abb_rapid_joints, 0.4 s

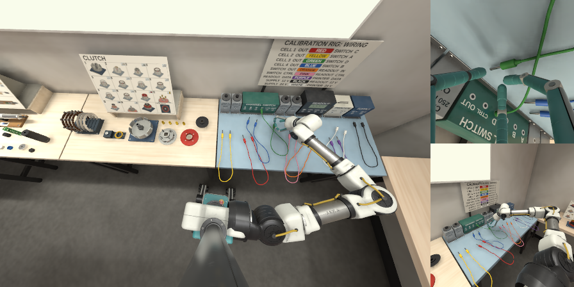R joints 120 73 -122 116 82 -48 -71, 652 -347 51, 48 24 -85, -44 90 0, 22, tips 0 -35 199, 7 4 199, -8 4 199. Torso joints 284. Base. Camera 112 -3 923, 36 5 -93, 13 -99 -1
MoveAbsJ [119.9,73.2,-122.3,115.7,82.2,-48.5,-71.3], vmax, fine, tool0;
g_MoveTo 22.3;
Set_thumb [0.0,-35.4,199.2];
Set_index [7.3,4.3,199.3];
Set_middle [-7.7,4.0,199.4];
Set_torso [284.2];
Set_base [0.0,0.0,0.0];

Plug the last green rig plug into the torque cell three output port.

MoveAbsJ [119.4,73.2,-122.7,118.0,76.5,-49.4,-61.8], vmax, fine, tool0;
g_MoveTo 22.8;
Set_index [7.6,4.5,199.4];
Set_middle [-7.9,4.3,199.5];
Set_base [0.1,-0.2,0.0];
